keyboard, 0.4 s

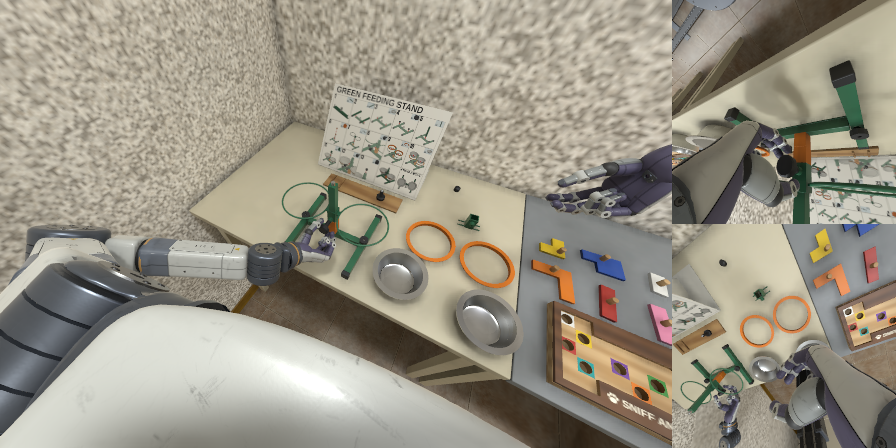R 414 308 299, -94 34 7, 34 94 -3, 32, tips 15 23 124, 24 70 126, 7 70 125, -10 40 66, -21 39 60. L -32 547 383, 45 0 89, -42 -88 21, 39, tips 15 -20 124, 24 -73 126, 7 -74 125, -10 -41 63, -22 -40 58. Base. Head 24 54. Camera 1494, 0 81 59, 100 0 0

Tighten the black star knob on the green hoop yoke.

L> d3 r2 s1 k14 l26 ring 0 0 2 little 0 1 2
